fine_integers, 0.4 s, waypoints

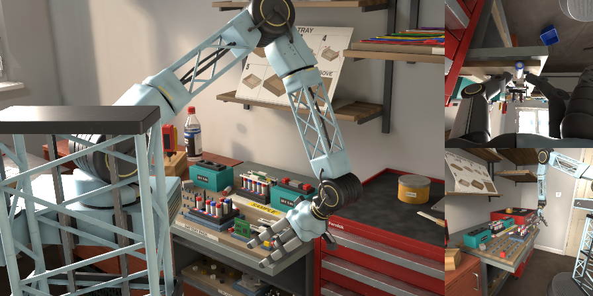R 402 -359 920, 44 49 -75, -74 67 0, 27, tips 0 -26 176, 30 124 158, 0 24 178, -30 123 158. Base. Camera -934 -416 1633, 94 16 -31, 16 -99 -4
40154,-35898,91952,-10011,22460,3694,2688,0,-2632,17559,3034,12374,15792,0,2385,17778,-3034,12349,15815,0,0,0

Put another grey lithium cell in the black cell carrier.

39913,-35953,89986,-9616,22494,3700,2717,0,-2574,17563,3034,12511,15732,0,2424,17789,-3034,12523,15646,1,0,-1
